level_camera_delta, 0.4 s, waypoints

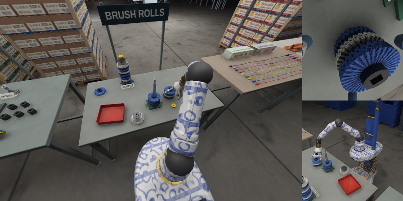R 197 655 640, -27 93 26, -65 -38 66, 134, tips 0 -74 146, 65 38 147, -65 37 147. Base. Head -17 50. Camera 723, 0 77 64, 100 0 0

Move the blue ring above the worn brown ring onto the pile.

R498478497500499499499t500500500i499499500m501500500 B500500500 E500500
